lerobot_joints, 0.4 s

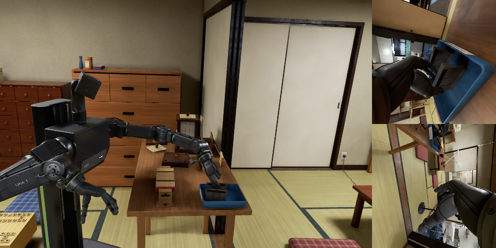R joints -35 78 58 122 83 -65 -37, 450 -419 960, 44 -37 -82, 65 76 0, 81, tips 13 -10 103, 18 89 104, 3 90 105, -11 90 102, -24 88 86. L joints 78 35 -76 69 85 -43 -55, 712 162 848, 54 13 -83, -29 96 -4, 31, tips 13 -17 105, 20 -61 106, 5 -61 106, -8 -34 55, -18 -33 50. Torso joints 577. Base. Camera 938 -1068 1492, -30 92 -27, 95 32 4
{"right_j1.pos": -35.5, "right_j2.pos": 78.1, "right_j3.pos": 57.8, "right_j4.pos": 122.2, "right_j5.pos": 83.5, "right_j6.pos": -65.1, "right_j7.pos": -37.4, "right_grip.pos": 100, "right_thumb_x.pos": 12.6, "right_thumb_y.pos": -10.4, "right_thumb_z.pos": 103.3, "right_index_x.pos": 17.7, "right_index_y.pos": 89.1, "right_index_z.pos": 104.2, "right_middle_x.pos": 3.3, "right_middle_y.pos": 89.7, "right_middle_z.pos": 105.3, "right_ring_x.pos": -10.5, "right_ring_y.pos": 90.0, "right_ring_z.pos": 102.2, "right_little_x.pos": -23.7, "right_little_y.pos": 87.9, "right_little_z.pos": 85.7, "left_j1.pos": 78.4, "left_j2.pos": 35.3, "left_j3.pos": -76.3, "left_j4.pos": 68.6, "left_j5.pos": 84.8, "left_j6.pos": -42.8, "left_j7.pos": -54.7, "left_grip.pos": 39, "left_thumb_x.pos": 12.7, "left_thumb_y.pos": -17.3, "left_thumb_z.pos": 104.9, "left_index_x.pos": 19.8, "left_index_y.pos": -60.9, "left_index_z.pos": 105.5, "left_middle_x.pos": 5.1, "left_middle_y.pos": -61.2, "left_middle_z.pos": 105.5, "left_ring_x.pos": -8.4, "left_ring_y.pos": -34.1, "left_ring_z.pos": 55.4, "left_little_x.pos": -17.7, "left_little_y.pos": -32.7, "left_little_z.pos": 50.1, "t1.pos": 576.9, "forward.pos": 0.0, "left.pos": 0.0, "turn_left.pos": 0.0}

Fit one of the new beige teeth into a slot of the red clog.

{"right_j1.pos": -35.4, "right_j2.pos": 78.2, "right_j3.pos": 57.8, "right_j4.pos": 122.2, "right_j5.pos": 83.6, "right_j6.pos": -65.2, "right_j7.pos": -37.4, "right_grip.pos": 100, "right_thumb_x.pos": 12.5, "right_thumb_y.pos": -10.3, "right_thumb_z.pos": 103.3, "right_index_x.pos": 17.8, "right_index_y.pos": 89.0, "right_index_z.pos": 104.3, "right_middle_x.pos": 3.3, "right_middle_y.pos": 89.6, "right_middle_z.pos": 105.3, "right_ring_x.pos": -10.6, "right_ring_y.pos": 89.9, "right_ring_z.pos": 102.2, "right_little_x.pos": -23.7, "right_little_y.pos": 87.8, "right_little_z.pos": 85.8, "left_j1.pos": 83.6, "left_j2.pos": 42.8, "left_j3.pos": -79.5, "left_j4.pos": 77.8, "left_j5.pos": 74.8, "left_j6.pos": -45.8, "left_j7.pos": -34.4, "left_grip.pos": 38, "left_thumb_x.pos": 12.8, "left_thumb_y.pos": -17.3, "left_thumb_z.pos": 105.0, "left_index_x.pos": 19.8, "left_index_y.pos": -60.9, "left_index_z.pos": 105.5, "left_middle_x.pos": 5.1, "left_middle_y.pos": -61.6, "left_middle_z.pos": 105.5, "left_ring_x.pos": -8.5, "left_ring_y.pos": -34.1, "left_ring_z.pos": 55.5, "left_little_x.pos": -18.2, "left_little_y.pos": -32.8, "left_little_z.pos": 49.3, "t1.pos": 575.8, "forward.pos": -0.2, "left.pos": 0.2, "turn_left.pos": 0.0}
